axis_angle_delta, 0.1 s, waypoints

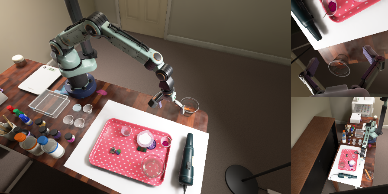R 432 340 142, 22 16 -96, -78 -56 -27, 92. Camera 712 84 696, -56 27 -79, 42 91 1

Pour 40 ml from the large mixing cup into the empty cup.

position: 0.6 -2.2 -0.3; rotation: -0.48 -0.61 0.63 8.5
